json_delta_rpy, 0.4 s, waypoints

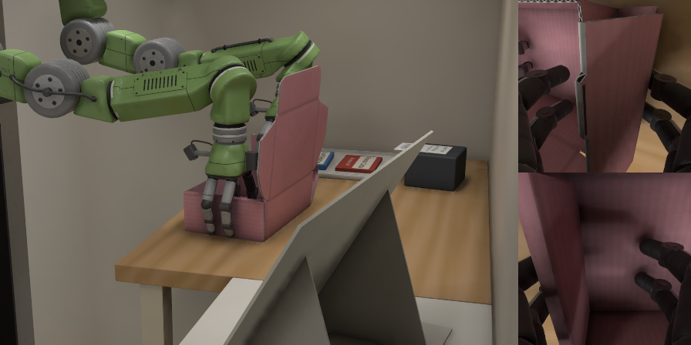R 553 -87 18, 0 0 -100, 6 100 0, 62, tips 18 -38 147, 18 40 147, -18 38 147, -18 -38 147. L 561 136 64, -2 -46 -89, 4 89 -46, 63, tips 19 39 147, 18 -40 146, -18 -40 147, -18 39 146. Base. Camera 1074 -1336 464, -34 91 -25, 94 35 0

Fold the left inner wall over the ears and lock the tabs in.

{"right": {"position": {"x": -3.0, "y": -1.4, "z": -12.0}, "rotation": {"roll": -1.7, "pitch": 0.2, "yaw": -0.1}, "grip": 0.47, "thumb": {"thumb_x": 0.4, "thumb_y": 2.0, "thumb_z": -0.4}, "index": {"index_x": 0.0, "index_y": -0.1, "index_z": 2.0}, "middle": {"middle_x": 0.0, "middle_y": 0.1, "middle_z": 0.0}, "ring": {"ring_x": 0.0, "ring_y": 2.9, "ring_z": -0.4}}, "left": {"position": {"x": 5.0, "y": 56.1, "z": 53.4}, "rotation": {"roll": -5.7, "pitch": 0.2, "yaw": 0.0}, "grip": 0.39, "thumb": {"thumb_x": -0.4, "thumb_y": -4.0, "thumb_z": 0.1}, "index": {"index_x": 0.0, "index_y": 7.1, "index_z": 0.0}, "middle": {"middle_x": 0.0, "middle_y": 6.4, "middle_z": 0.0}, "ring": {"ring_x": 0.0, "ring_y": -6.3, "ring_z": 0.3}}}
